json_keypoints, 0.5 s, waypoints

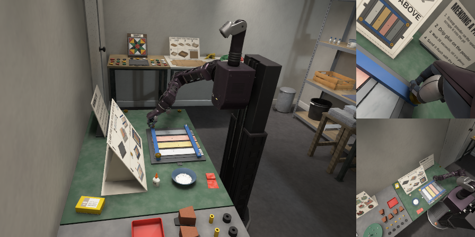R 444 -145 46, 0 1 -100, 100 -7 0, 0, tips 22 48 95, 15 46 103, 5 38 53, -8 35 47, -18 35 42. Base. Camera 590 1109 765, -21 -86 -46, -98 20 7
{"arm": {"points": [444.0, -146.7, 165.9, 433.7, -144.8, 45.9, 453.6, -146.1, 45.8], "thumb": [22.0, 47.8, 94.8], "index": [14.7, 45.5, 103.2], "middle": [5.4, 38.0, 52.6], "ring": [-8.1, 35.5, 46.8], "little": [-18.4, 35.0, 42.5]}, "base": [0.0, 0.0, 0.000]}

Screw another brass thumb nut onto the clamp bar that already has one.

{"arm": {"points": [442.1, -151.2, 166.2, 431.6, -150.7, 46.2, 451.4, -147.8, 46.2], "thumb": [17.1, 54.2, 91.3], "index": [20.1, 19.0, 86.0], "ring": [-8.6, 36.0, 46.8], "little": [-18.1, 35.0, 42.4]}, "base": [0.0, -0.2, -0.002]}
